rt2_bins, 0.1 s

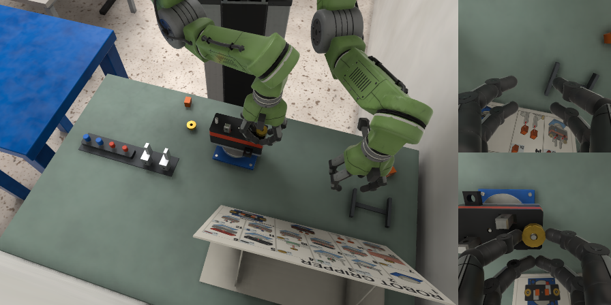R 349 51 931, 0 0 -100, 22 98 0, 26, tips 18 -21 147, 18 20 147, -18 8 143, -18 -6 143. L 455 263 910, 0 0 -100, 0 100 0, 42, tips 18 29 146, 18 -29 147, -18 -29 146, -18 29 146. Base. Camera 770 -7 1603, -48 -2 -88, -4 100 -1

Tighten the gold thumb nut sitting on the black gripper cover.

0 128 131 128 128 128 173 197 128 127 128 128 129 128 128 129 128 128 128 128 128 128 128 128 128 128 170 128 128 128 128 128 128 128 128 128 128 128 128 128 128 128
